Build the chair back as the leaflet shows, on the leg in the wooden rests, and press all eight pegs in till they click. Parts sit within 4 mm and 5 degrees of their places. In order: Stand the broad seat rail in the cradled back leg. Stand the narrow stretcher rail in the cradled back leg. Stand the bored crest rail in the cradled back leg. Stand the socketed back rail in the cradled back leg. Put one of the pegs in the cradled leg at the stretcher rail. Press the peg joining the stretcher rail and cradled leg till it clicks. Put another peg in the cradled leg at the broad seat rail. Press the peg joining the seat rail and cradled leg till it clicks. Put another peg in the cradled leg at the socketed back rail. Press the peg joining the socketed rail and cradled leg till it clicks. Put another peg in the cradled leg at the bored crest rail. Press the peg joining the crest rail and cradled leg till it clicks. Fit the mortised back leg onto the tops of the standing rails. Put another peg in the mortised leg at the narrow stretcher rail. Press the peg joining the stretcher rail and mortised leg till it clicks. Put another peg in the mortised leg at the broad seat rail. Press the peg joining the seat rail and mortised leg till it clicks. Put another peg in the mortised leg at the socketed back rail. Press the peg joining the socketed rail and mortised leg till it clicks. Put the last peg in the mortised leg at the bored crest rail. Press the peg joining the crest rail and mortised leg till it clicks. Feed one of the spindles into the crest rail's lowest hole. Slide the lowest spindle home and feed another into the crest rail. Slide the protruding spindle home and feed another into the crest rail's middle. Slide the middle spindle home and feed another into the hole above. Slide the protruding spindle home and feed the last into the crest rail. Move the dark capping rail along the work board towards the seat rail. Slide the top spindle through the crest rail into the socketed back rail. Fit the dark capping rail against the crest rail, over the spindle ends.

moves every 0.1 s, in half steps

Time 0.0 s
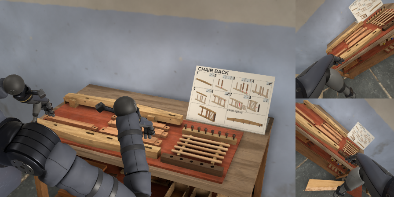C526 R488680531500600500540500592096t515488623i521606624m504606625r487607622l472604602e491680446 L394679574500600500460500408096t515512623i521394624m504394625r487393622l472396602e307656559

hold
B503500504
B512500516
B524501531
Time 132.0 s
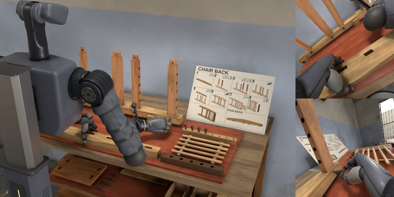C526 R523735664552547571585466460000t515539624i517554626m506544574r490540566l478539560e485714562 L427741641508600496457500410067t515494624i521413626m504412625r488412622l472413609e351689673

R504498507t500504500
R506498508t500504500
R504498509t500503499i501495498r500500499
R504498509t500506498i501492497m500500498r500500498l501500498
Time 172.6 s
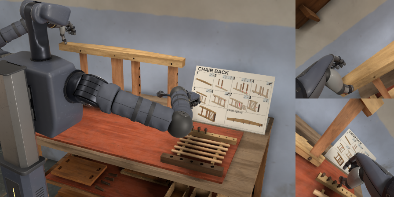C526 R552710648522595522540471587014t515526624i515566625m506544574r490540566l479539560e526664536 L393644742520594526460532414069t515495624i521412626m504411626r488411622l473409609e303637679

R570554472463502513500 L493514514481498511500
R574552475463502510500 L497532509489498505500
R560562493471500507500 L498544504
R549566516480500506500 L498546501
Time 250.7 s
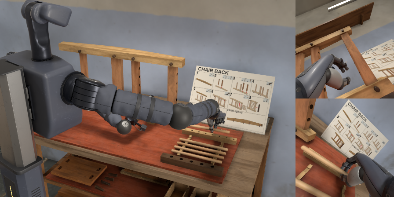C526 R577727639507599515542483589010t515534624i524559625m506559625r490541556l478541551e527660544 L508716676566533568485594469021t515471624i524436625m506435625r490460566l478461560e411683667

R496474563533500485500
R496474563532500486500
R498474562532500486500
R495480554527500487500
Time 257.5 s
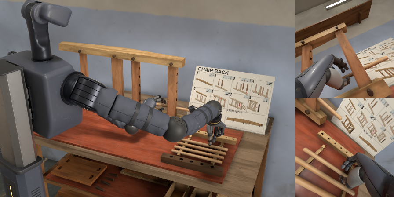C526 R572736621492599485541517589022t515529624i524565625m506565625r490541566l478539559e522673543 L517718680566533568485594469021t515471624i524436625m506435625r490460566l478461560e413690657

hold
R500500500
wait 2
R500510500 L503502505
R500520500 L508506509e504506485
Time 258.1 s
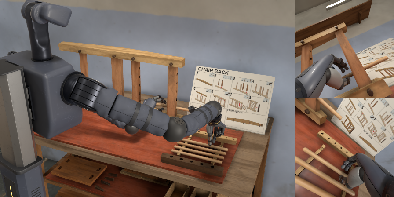C526 R572737621492599485541517589022t515529624i524565625m506565625r490541566l478539559e522673543 L518719681566533568485594469021t515471624i524436625m506435625r490460566l478461560e413690657

R500524500 L508506509e504508485
R499520498t500504500i500496500m500496500 L508506509e506506484
R499512498i500495500m500495500 L509504511e509502484
R498502501499500498500t500504500i500495500m500495500 L508504509e511498488
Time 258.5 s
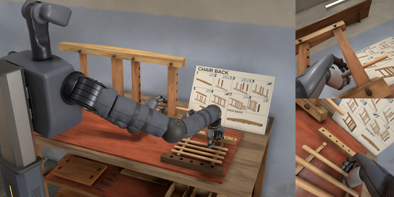C526 R572742621492599485541517589016t515531624i524562625m506562625r490541566l478539559e521675544 L520720683566533568485594469021t515471624i524436625m506435625r490460566l478461560e414691653

R498500501t500504500i500495500m500495500 Le507500496
Rt500504500i500495500m500495500
Rt501500500i500499500m500499500 Li500499500
Rt501504499i499498499m500498499 Lt500497500i500504500m500504500
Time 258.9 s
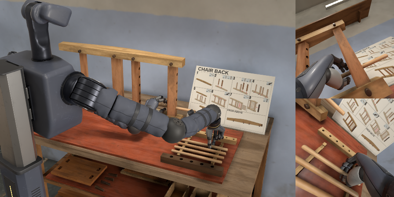C526 R572742622493599484541517589011t515533625i524559626m506559626r490541566l478539559e521675544 L521720684566533568485594469020t515471624i524436625m506435625r490460566l478461560e415691653

Rt501509497i499496498m500497497r500500497l501501498 Lt500496500i500505500m500505500
Rt501511496i499495498m499495497
Rl501501497 Lt500496500i500505500m500505500
Rt501511497i499494498m499494498r500500497l501500498 Lt500496500i500504500m500505500
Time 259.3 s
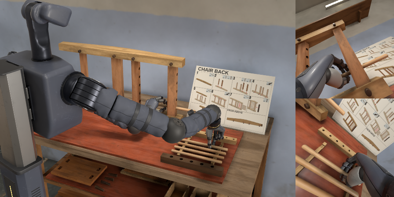C526 R572742621493599484541517589010t515534624i524559625m506559625r490541563l479540557e521675544 L521720684566533568485594469012t515467624i524440626m506440625r490460566l478461560e415691653

Rl500500498 Lt500499500i500501500m500501500
Rr500500497l500500498 Lt500495498i499502498m500501498r500499498l500500499
Rr500500497l500500498 Lt501492497i499503498m500502498r500500497l501500497
hold
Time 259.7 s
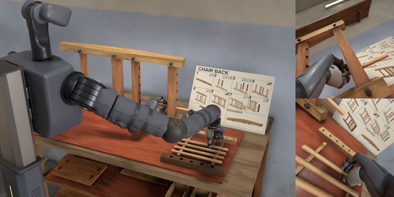C526 R572742621493599484541517589010t515534624i524559625m506559625r490540560l479540555e521675544 L521720684566533568485594469010t515466624i524441625m506441625r490460565l479461559e415691653

Rr500501497l500501498 Li499505499m500504499r500500497
Lr500500497l500500498
Ll500500498
Rt500511497r499501499l500501498 Lr500500497l500500498
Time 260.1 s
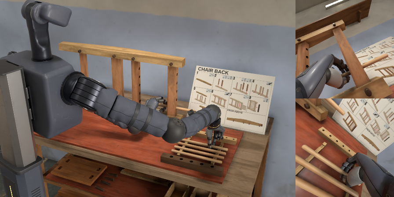C526 R572742621493599484541517589010t515534624i524559625m506559625r490541557l478541553e521675544 L521720683566533568485594469010t515466624i523441625m506441625r490460561l479460556e415691653

R500496500 L498500501l501499498
R500478500 L493500504
R501460502m500495498r500501499e509478489 L484500508i500504499r500499498l500499498
R500450507504500499500 L477500513e473514518
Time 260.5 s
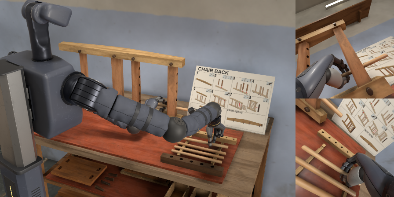C526 R572737621493599484542517589010t515534624i524558625m506559625r490542556l478542551e522673543 L519720684566533568485594469010t515466624i523441625m506441625r490460559l479459553e413691655

R499446517509500496500 L476500514e471516517
R502450535519500492500 L474500512r499499499l500499499
R504454550527500490500 L474500512
R504458560532500486500 L474500512
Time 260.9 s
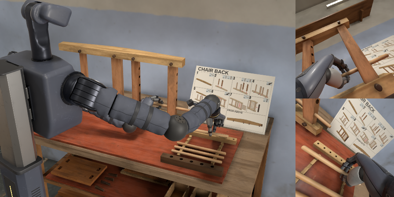C526 R573726629499600498542503591010t515534624i524558625m506559625r490543556l478542551e523671541 L514720687566533568485594469010t516466624i524442625m506441625r490459557l478458552e407693659

R503458565533500485500 L474500512r500499499l500500499
R503458563533500485500 L473500513
R504456564535500484500 L473500513
R504458564535500484500 L476500511
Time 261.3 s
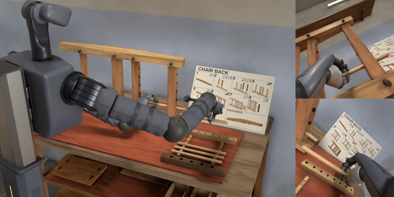C526 R575717644510597523541475588010t515534624i524558625m506559625r490543556l478542551e522673543 L508720690566533568485594469010t516466624i524442625m506441625r490458557l478458551e401694664

R503460563532500483500 L479500509
R502466554529500486500 L487500506
R498472544524500489500
R489484531514502493500
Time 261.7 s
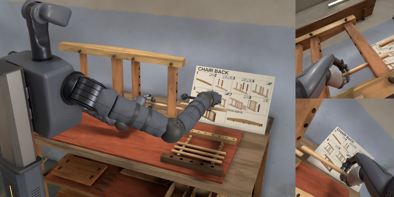C526 R575709657520588543537453580010t515534624i524558625m506559625r490543556l478542551e520677547 L505720691566533568485594469010t516466624i524442625m506441625r490458557l478458551e398694666

R482492519
R485498510502500499500
R492500503
hold
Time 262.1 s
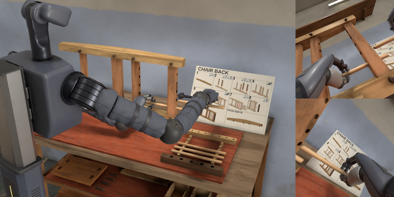C526 R573708660522587545536450579010t515534624i524558625m506559625r490543556l478542551e519679548 L505720691566533568485594469010t516466624i524442625m506441625r490458557l478458551e398694666

hold
hold
R493496504 L494500502
R488494508 L488498503
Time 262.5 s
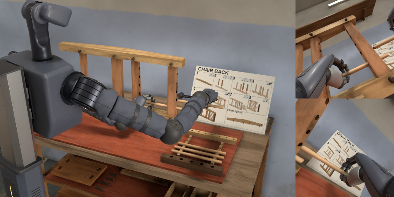C526 R572708661522587545536450579010t515534624i524558625m506559625r490543556l478542551e519679548 L504720691566533568485594469010t516466624i524442625m506441625r490458557l478458551e398695666

R490496507 L486498504
L487500506
R500498500 L486500507
L486500507
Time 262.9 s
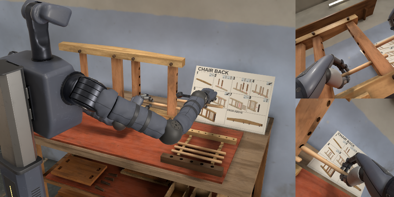C526 R571707661522587545536450579010t515534624i524558625m506559625r490543556l478542551e519679548 L501720692566533568485594469010t516466624i524442625m506442625r490458557l478458551e395695668

L489500505
L495500503t499493499r500499500
hold
hold
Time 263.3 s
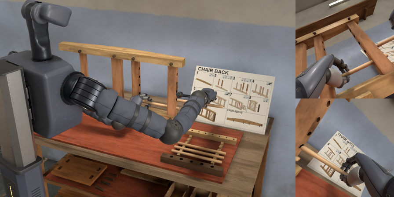C526 R571707661522587545536450579010t515534624i524558625m506559625r490543556l478542551e519679548 L500720693566533568485594469010t515467624i524442625m506442625r490457557l478458551e394695669

hold
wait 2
R501500502 Lt500490497i499505499
R502500503 Lt500491497r500500499
Lt500492498i499504499
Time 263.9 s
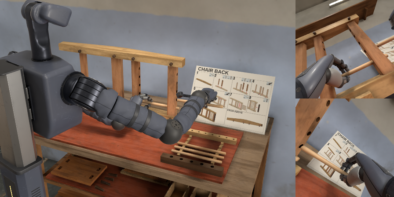C526 R572707661522587545536450579010t515534624i524558625m506559625r490543556l478542551e519679549 L500720693566533568485594469009t515466624i524442626m506442625r490457557l478458551e394695669

Lt500491497
Lt501490497i499505498m500504498
Lt501489496m500505498
Lt500492498i499504499m500503499
hold
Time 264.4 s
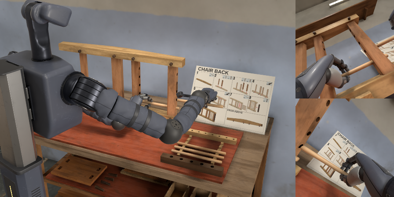C526 R572707662522587545536450579010t515534624i524558625m506559625r490543556l478542551e519679549 L500720693566533568485594469010t515466624i524442626m507442625r490457556l478459551e394695669

R498500501
R495500503 Lt500491497i499505498
R493500504 Lt500492498i499504499
R491500504
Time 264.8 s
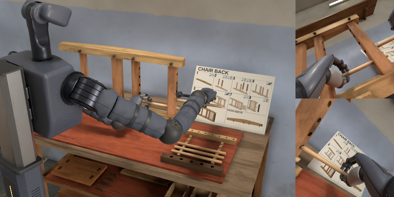C526 R571707662522587545536450579010t515534624i524558625m506559625r490543556l478542551e518679549 L500720693566533568485594469010t515467624i523442626m506442625r490457556l478459551e394695669

R491498504 Li500504499
Lt501491497i500505498
R498500501t502511496 Lt501492497i500504498
hold
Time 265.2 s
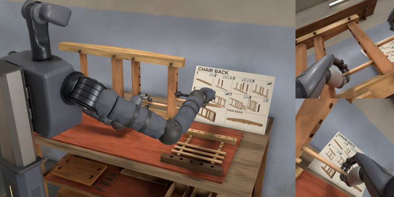C526 R570707663522587545536450579009t515534624i524558625m506559625r490543556l478542551e518680549 L500720693566533568485594469010t515467624i524442625m506442625r490457556l478459551e394695669

Lt500492498
hold
hold
R496504501502502503500
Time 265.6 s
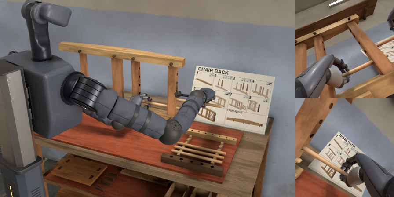C526 R570707663521587545537450578010t515534624i524558625m506559625r490543556l478542551e518680549 L500720693566533568485594469010t515467624i524442625m506442625r490457556l478459551e394695669

R489508502503502505500
R478506507
R470502513
R465500516
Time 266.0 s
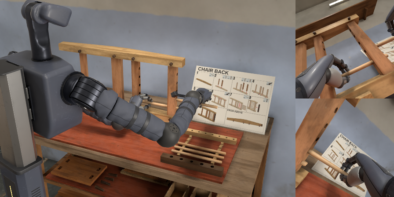C526 R564708665520586546538450578010t515534624i524558625m506559625r490543556l478542551e516683549 L500720693566533568485594469010t515467624i524442625m506442625r490457556l478459551e394695669

R462500515
R459500518
R456498520
R449500524
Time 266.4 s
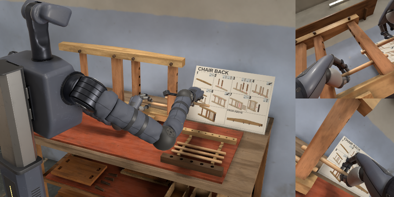C526 R555708669520586546538450578010t515534624i524558625m506559625r490543556l478542551e513687551 L500720693566533568485594469010t515467624i524442625m506442625r490457556l478459551e394695669

R447500525
R444500525e482520517
R446498524
R456500520
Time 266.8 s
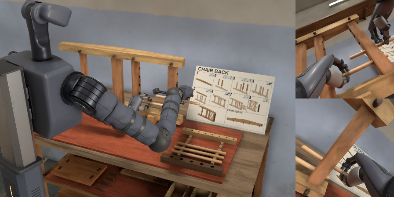C526 R543708674520586546538450578010t515534624i524558625m506559625r490543556l478542551e509692555 L500720693566533568485594469010t515467624i524442625m506442625r490457556l478459551e394695669

R467502515
R484500508
hold
hold
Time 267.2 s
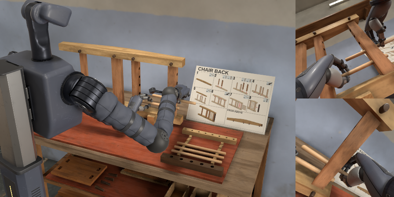C526 R540708676520586546538450578009t515534624i524558625m506559625r490543556l478542551e507694557 L500720693566533568485594469010t515467624i524442625m506442625r490457556l478459551e394695669

Rt501508498i499496499m500496499 Lt501494498i499503499m500502499
Rt500503500i500499500m500499500 Lt500498500i500501500m500501500
Rt500499500i500501500m500501500 Lt500501500i500499500m500499500
Rt500498500i500502500m500502500 Lt500502500i500498500m500498500
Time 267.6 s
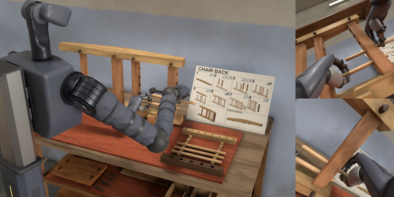C526 R540708676520586546538450578012t515533624i524559625m506560626r490543556l478542551e507694557 L500720693566533568485594469012t515468625i524441625m507441625r490457556l478459551e394695669

Rt500497500i500503500m500503500 Lt500503500i500496500m500496500
Rt500496500i500504500m500504500 Lt500504500i500496500m500495500
Rt500497500i500504500m500504500r500500501l500500501 Lt500503500i500496500r500501501l500501501
Ri500503500r500500503l500498504 Lt500501500i500497500m500497500r500503503l501502503
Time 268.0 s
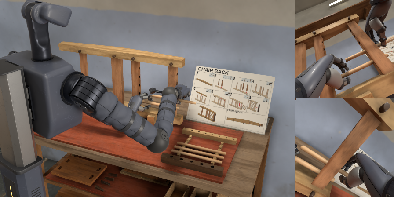C526 R540708676520586546538450578020t515529624i524564625m506564626r490543556l478542551e507694557 L500720693566533568485594469020t515472625i524437625m507436625r490458557l478459551e394695669

Rr500499504l500499503 Lr500502506l501502505
Ri500501500r500498507l501498505
R499496498r500499504l501500503 L498498497r500500503
R499482488498500501500r500501503l500500503 L487494487i499500500r500500502l500500502e494496509
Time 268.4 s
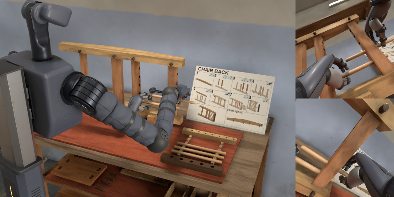C526 R540708675520587546538450578021t515529624i524565625m506565626r490541563l479540556e507694557 L500720692566533568485594469021t515471625i524435625m507435625r490460562l479461556e393695669

R503472472497500502500r500500502l500500502 L481486474r500500502
R517486450491500504500 L498474465r500500502l500500502
R530510430481500508500 L524466460r500500502
R538526420476500511500r500500502l500500501 L552458458r500500502l500500502
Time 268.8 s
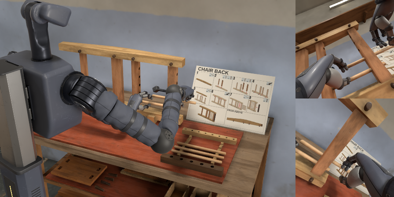C526 R544707662516591537540460582021t515529624i524565625m506565626r490541564l478540558e511690549 L502714685566533568485594469021t515471625i523435625m507435625r490460564l478461558e394694670

R543530416474498512500r500500502 L566456461r500500502
R543532416473498513500r500499501 L563462468
R541532417472500512500 L555468478
R538532417472500512500l501499501 L540484495
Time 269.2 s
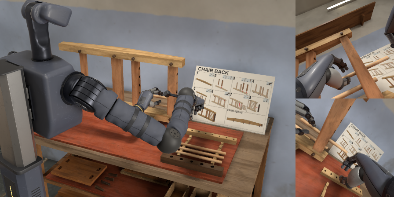C526 R553714643508598518543481588021t515529624i524565625m506565626r490540566l478540559e517682538 L515706679566533568485594469021t515471625i523435625m507435625r490460566l478461559e405692663

R538532417474498512500 L524500508e525488491
R541534417474498512500 L511504509
R541534417472500512500
R541532417472500512500 L500500500
